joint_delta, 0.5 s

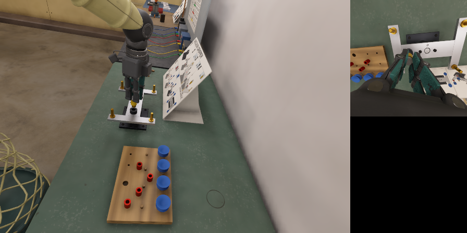R joints 141 9 34 94 -32 -60 68, 756 -20 1015, -1 0 -100, 46 89 -1, 13. Torso joints 537. Camera 762 -583 1390, 21 75 -62, 98 -13 17

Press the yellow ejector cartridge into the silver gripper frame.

R493497496503498514501487
